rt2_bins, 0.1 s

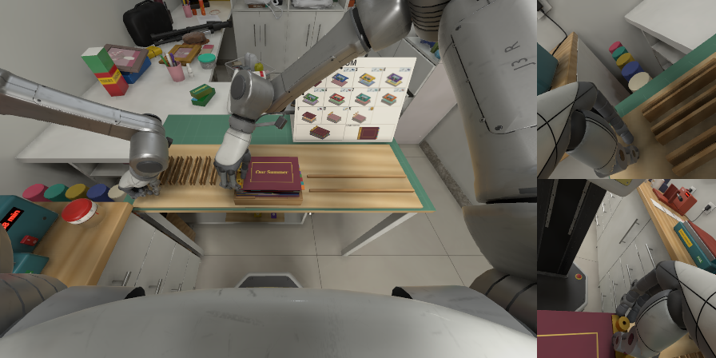R 421 84 113, 1 0 -100, -85 53 -1, 21, tips 16 32 134, 26 69 135, 6 69 135, -11 43 71. L 431 386 24, 0 0 -100, 0 -100 0, 0, tips 17 -41 133, 18 -62 134, 7 -47 79, -11 -44 69. Base. Head 0 55. Camera 127 0 538, 57 0 -82, 0 -100 0

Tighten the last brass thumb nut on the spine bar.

0 128 128 128 128 129 172 204 128 128 128 128 128 128 128 128 128 128 128 128 128 128 128 128 128 128 247 128 128 128 128 128 128 128 128 128 128 128 128 128 128 128 128 128
